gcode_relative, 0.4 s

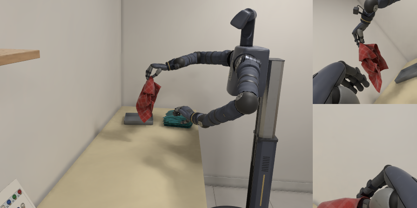R 617 -115 413, 56 10 -82, 81 15 57, 0, tips 15 40 125, 22 51 126, 7 52 127, -13 47 121, -27 49 109. L 396 135 232, 49 -58 -64, -42 49 -77, 34, tips 15 -22 124, 21 -71 125, 4 -71 125, -12 -71 121, -27 -73 109. Base. Camera 357 1784 726, 10 -96 -24, -99 -11 3

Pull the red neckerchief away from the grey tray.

T1 G91 G1 X0.0 Y0.0 Z0.0 A0.0 B0.0 C0.0 S0.2
M100 (base) -0.3 0.0 0.0
